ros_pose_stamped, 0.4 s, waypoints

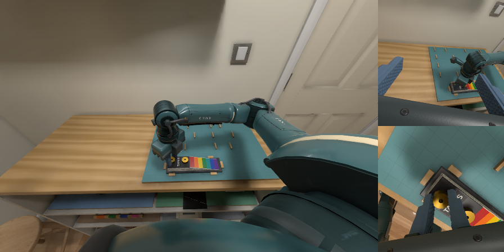R 381 -134 62, 1 0 -100, 38 -93 0, 21. L 344 134 422, 63 -66 -41, -72 -70 3, 110. Base. Head -31 40. Camera 103 -44 467, 66 -39 -64, -51 -86 0
right_pose: {position: {x: 0.3815, y: -0.1339, z: 0.0618}, orientation: {x: 0.982, y: 0.191, z: 0.006, w: 0.001}}
right_gripper: {position: 0.0215}
left_pose: {position: {x: 0.3443, y: 0.1335, z: 0.4219}, orientation: {x: 0.776, y: -0.319, z: 0.496, w: 0.224}}
left_gripper: {position: 0.1100}
base: {forward: 0.0000, left: 0.0000, turn_left: 0.000}
head: {pan: -0.537, tilt: 0.698}

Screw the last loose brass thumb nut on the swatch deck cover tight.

right_pose: {position: {x: 0.3809, y: -0.1336, z: 0.0620}, orientation: {x: 0.954, y: -0.299, z: 0.004, w: -0.003}}
right_gripper: {position: 0.0092}
left_pose: {position: {x: 0.3443, y: 0.1336, z: 0.4219}, orientation: {x: 0.776, y: -0.319, z: 0.495, w: 0.224}}
base: {forward: -0.0001, left: -0.0001, turn_left: 0.000}
head: {pan: -0.534, tilt: 0.699}
